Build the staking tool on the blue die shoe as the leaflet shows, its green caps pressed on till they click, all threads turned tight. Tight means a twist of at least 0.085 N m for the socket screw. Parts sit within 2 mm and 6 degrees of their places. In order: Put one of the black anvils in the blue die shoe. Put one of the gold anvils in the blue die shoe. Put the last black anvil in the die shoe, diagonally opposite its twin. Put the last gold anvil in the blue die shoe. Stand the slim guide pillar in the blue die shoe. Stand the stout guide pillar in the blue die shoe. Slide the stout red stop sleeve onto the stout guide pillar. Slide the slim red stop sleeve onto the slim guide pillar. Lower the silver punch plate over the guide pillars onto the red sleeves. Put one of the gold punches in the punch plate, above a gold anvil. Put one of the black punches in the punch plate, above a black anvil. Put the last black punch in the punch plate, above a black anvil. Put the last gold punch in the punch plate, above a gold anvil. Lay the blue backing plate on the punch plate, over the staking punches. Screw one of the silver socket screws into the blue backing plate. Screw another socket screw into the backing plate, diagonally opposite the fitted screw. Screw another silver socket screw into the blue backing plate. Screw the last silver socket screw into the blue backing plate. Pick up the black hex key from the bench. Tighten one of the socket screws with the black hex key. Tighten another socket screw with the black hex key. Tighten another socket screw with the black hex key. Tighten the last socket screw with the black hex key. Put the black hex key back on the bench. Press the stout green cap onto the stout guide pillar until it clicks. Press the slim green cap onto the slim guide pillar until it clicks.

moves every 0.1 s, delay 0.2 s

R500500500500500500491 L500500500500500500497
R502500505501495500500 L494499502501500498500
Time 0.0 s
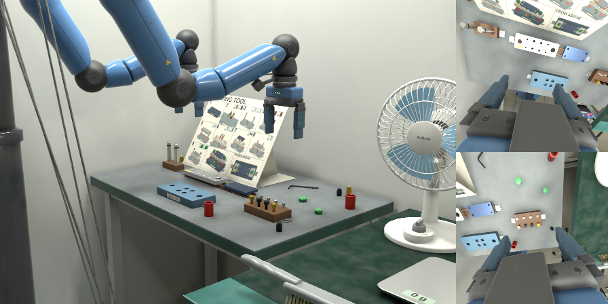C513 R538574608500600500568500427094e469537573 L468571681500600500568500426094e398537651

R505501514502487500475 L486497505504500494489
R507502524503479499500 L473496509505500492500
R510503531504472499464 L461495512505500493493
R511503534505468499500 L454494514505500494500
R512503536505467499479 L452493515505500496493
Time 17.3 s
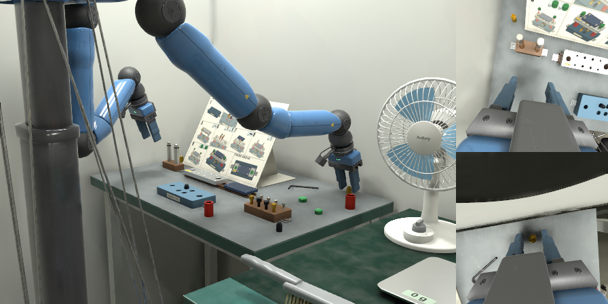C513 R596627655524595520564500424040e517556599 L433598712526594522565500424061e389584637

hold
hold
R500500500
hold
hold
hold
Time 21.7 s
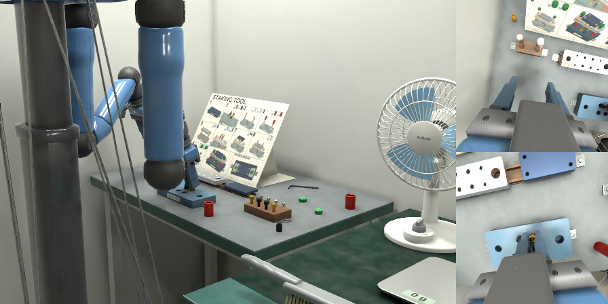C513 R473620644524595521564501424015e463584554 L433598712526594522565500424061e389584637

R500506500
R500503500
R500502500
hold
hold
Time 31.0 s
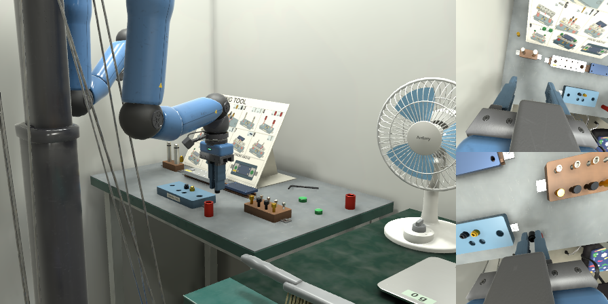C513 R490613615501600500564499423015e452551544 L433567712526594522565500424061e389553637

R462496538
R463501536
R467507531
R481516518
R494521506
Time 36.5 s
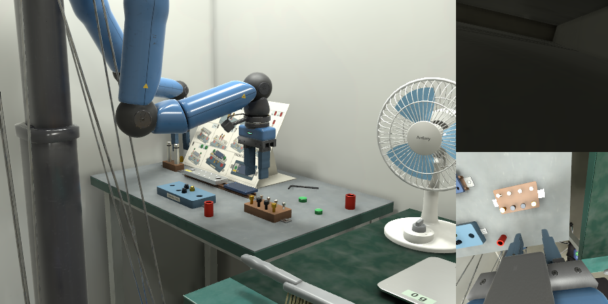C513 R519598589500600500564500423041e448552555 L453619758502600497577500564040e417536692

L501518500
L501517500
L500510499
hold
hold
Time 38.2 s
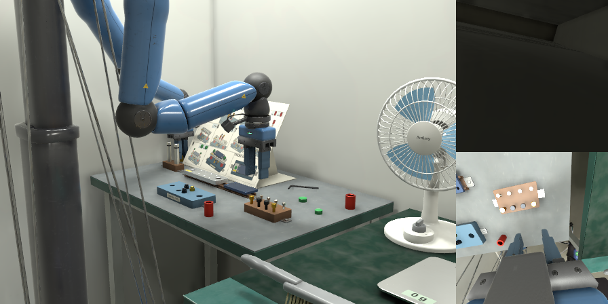C513 R519598589500600500564500423041e448552555 L454625758502600497577500564015e419533696

L502454489500500500500
L506462478
L510479464
L513494453
L514501449
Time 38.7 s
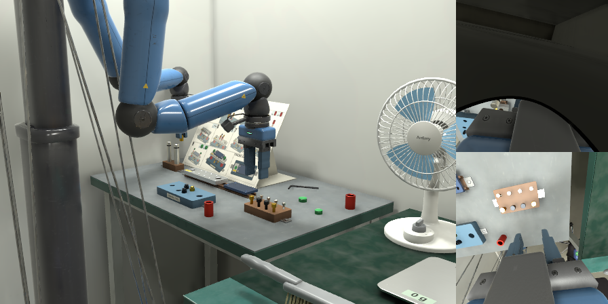C513 R519598589500600500564500423041e448552555 L455604754503600498577499564015e415541685

L514502449
L514503449
L513503449
L510503448
L508503448
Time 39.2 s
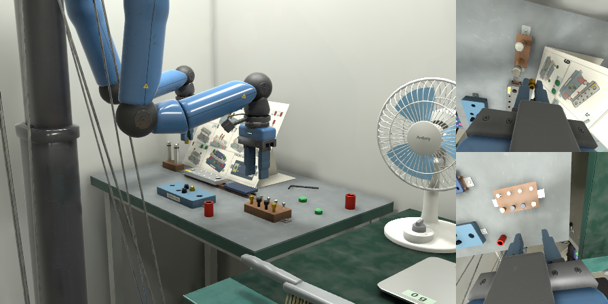C513 R519598589500600500564500423041e448552555 L462603727502600498577500564015e411549666

L505502448
L502502448
L499502448
L497502447
L496502447
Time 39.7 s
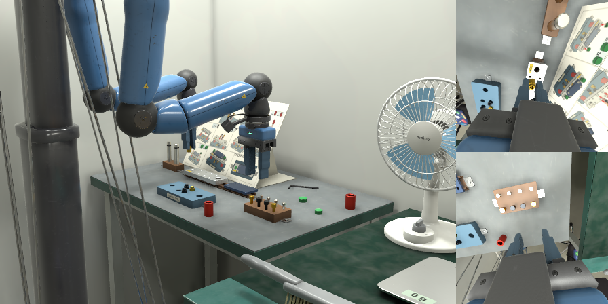C513 R519598589500600500564500423041e448552555 L466604698502600498577499564015e401552651

L496502448
L496502448
L496502448
L496502448
L496505449
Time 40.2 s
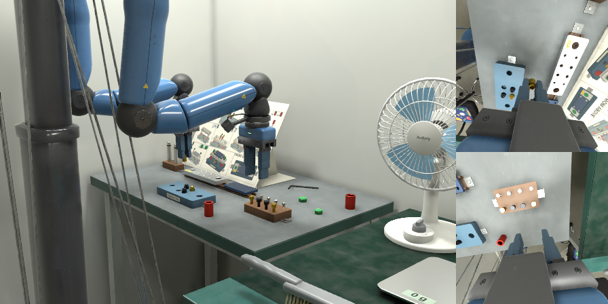C513 R519598589500600500564500423041e448552555 L464605669502600498577499564015e388553643

L496516458
L497527469
L499529483
L501524495
L501514500
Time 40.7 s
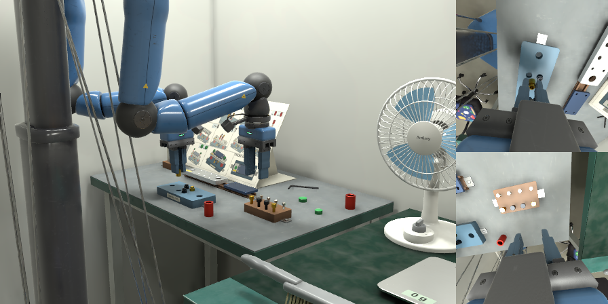C513 R519598589500600500564500423041e448552555 L461612645502600498577500564015e381552644

hold
hold
hold
L500501500
L500503500499500501500
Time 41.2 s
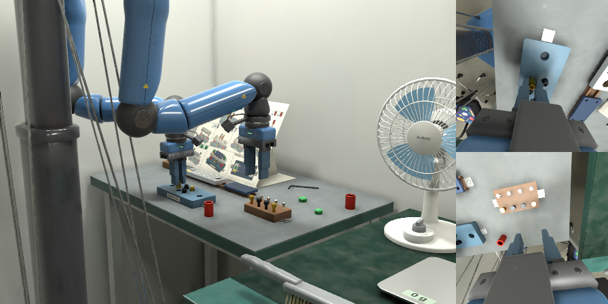C513 R519598589500600500564500423041e448552555 L462619644502600498577500564015e381552645

L500505500
L500505500
L500505500
L500504500
L500505500
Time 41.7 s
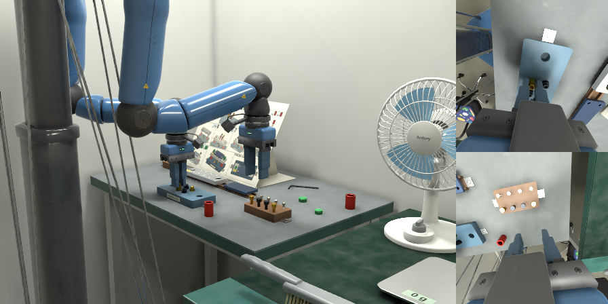C513 R519598589500600500564500423041e448552555 L462621644501600497577501564015e382552645

L500505500
L500504500
hold
hold
L499500500500500500510
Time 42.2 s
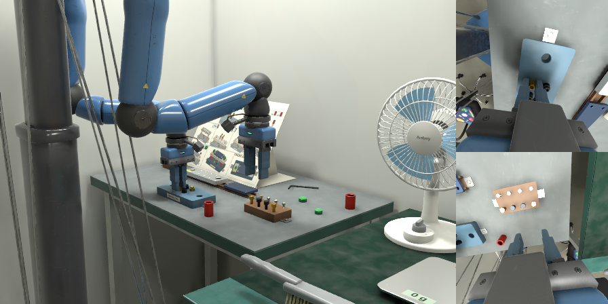C513 R519598589500600500564500423041e448552555 L462623644501600497577501564015e382552645

L499500500500500500505
hold
hold
hold
hold
hold
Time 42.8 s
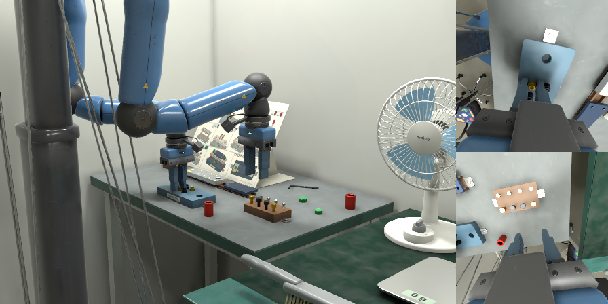C513 R519598589500600500564500423041e448552555 L461623644501600497577501564020e382552645

hold
L500491500
L500481502
L498473510
L496470520500500500503
L494477534
L491486545501500501500
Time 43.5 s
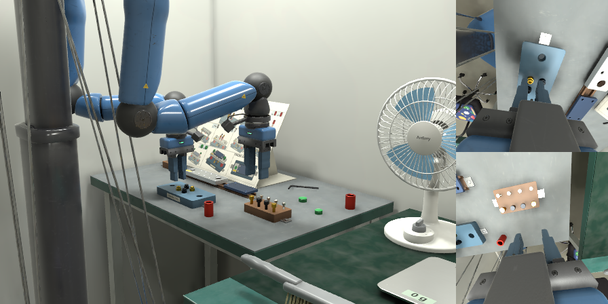C513 R519598589500600500564500423041e448552555 L461614647502600497577501564020e381552644

L490490550
L491490551
L490490552
L490490552502500500504
L490490551
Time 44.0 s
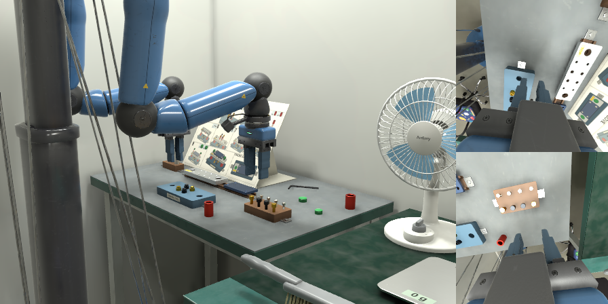C513 R519598589500600500564500423041e448552555 L456606672501600497577501564023e382552640

L490490551
L490490552501500501500
L490490552
L491490552502500501500
L490490552
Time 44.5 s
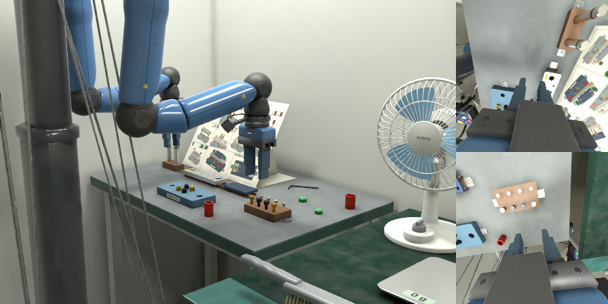C513 R519598589500600500564500423041e448552555 L451601700501600498577500564027e393553645

L490489552
L490490551501500501500
L490496548
L492503542
L495513525
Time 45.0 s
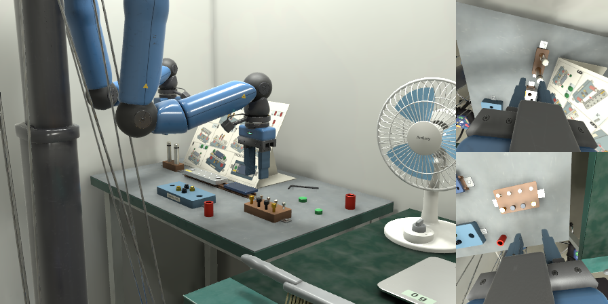C513 R519598589500600500564500423041e448552555 L446596728501600499577500564027e403551660

L498519508
L500513500
hold
L500500499
hold
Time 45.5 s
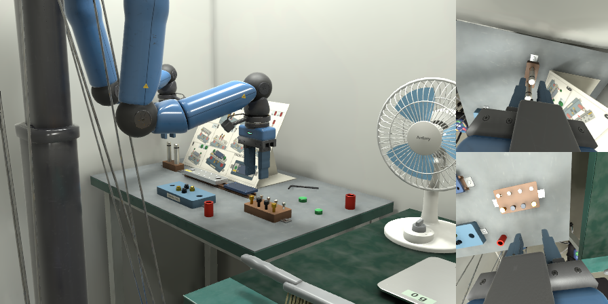C513 R519598589500600500564500423041e448552555 L444602737500600499577500564027e405549668

hold
hold
L501507500501500500500
L501514500
L501518500
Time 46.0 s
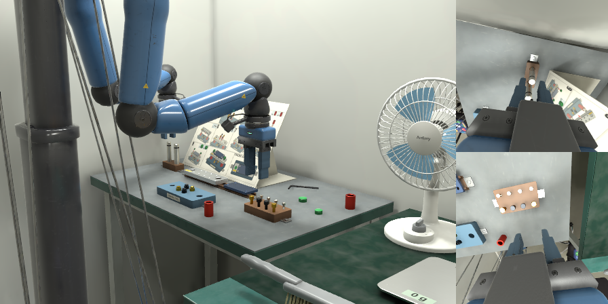C513 R519598589500600500564500423041e448552555 L444602737500600500577500564027e405549667

L501519500
L500520500
L500520500
L500518500
L500515500
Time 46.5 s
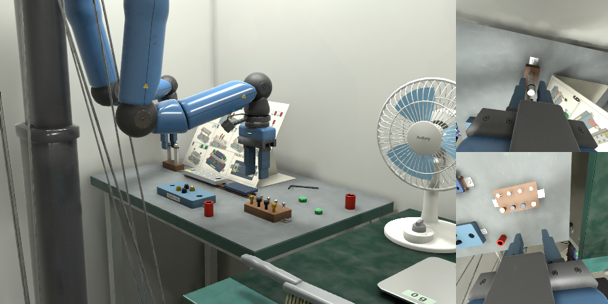C513 R519598589500600500564500423041e448552555 L444613737500600500577500564027e405549667

L500509500
hold
hold
L499500499500500500473
hold
hold
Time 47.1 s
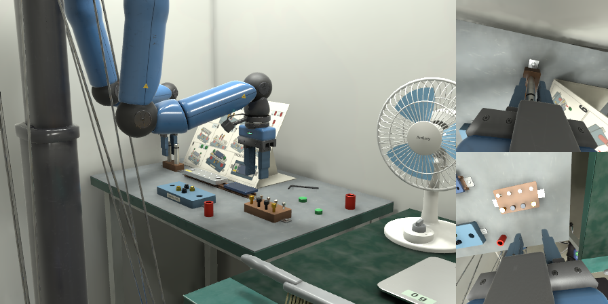C513 R519598589500600500564500423041e448552555 L444618737500600500577500564027e406549668

hold
hold
hold
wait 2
L500493500
L500485500
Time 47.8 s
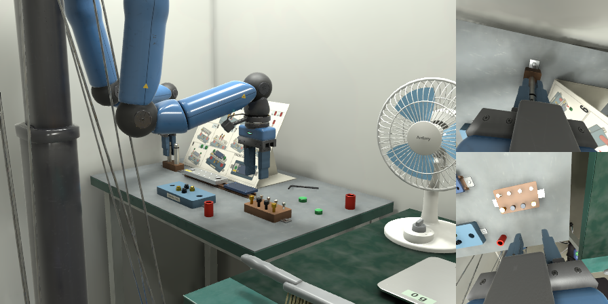C513 R519598589500600500564500423041e448552555 L444618737500600500577500564015e406549667

L500480500
L500477498
L495475488
L490475476
L488483463
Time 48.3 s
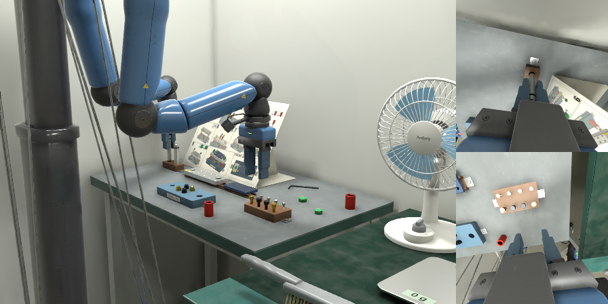C513 R519598589500600500564500423041e448552555 L444610737500600501577499564015e405550666

L489491455
L496495451
L505497450
L512498450
L514499451
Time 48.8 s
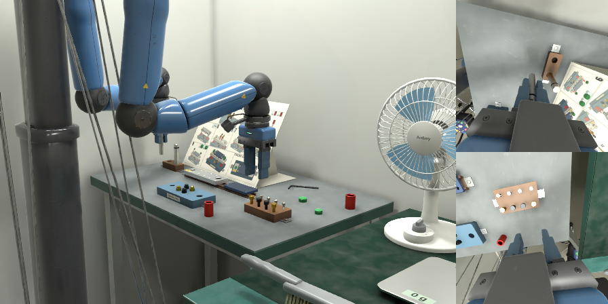C513 R519598589500600500564500423041e448552555 L439602716500600501577499564015e396553650

L514499452
L514498451
L514498451
L514498451
L514499451
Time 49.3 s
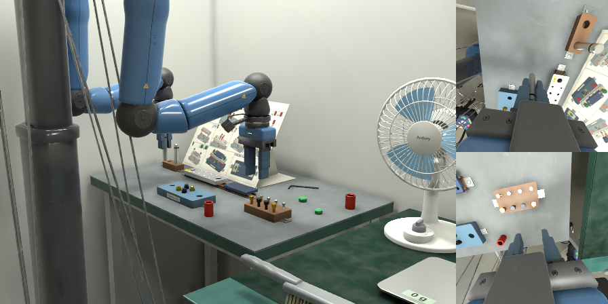C513 R519598589500600500564500423041e448552555 L446601689500600501577499564015e385553638

L514500451
L513505455
L511512462
L507519478
L503520493
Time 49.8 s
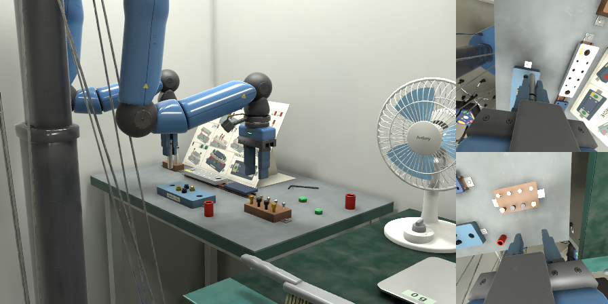C513 R519598589500600500564500423041e448552555 L454601663500600501577499564015e377552640

L501513499
hold
hold
hold
L500501500
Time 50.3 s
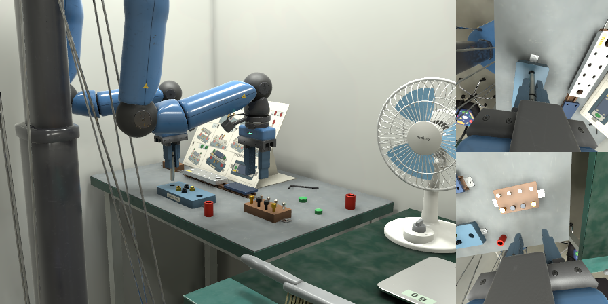C513 R519598589500600500564500423041e448552555 L455609658500600501577500564015e377552642

L500503500
L500504500
L500505500
L499505500
L499504499
L500504499
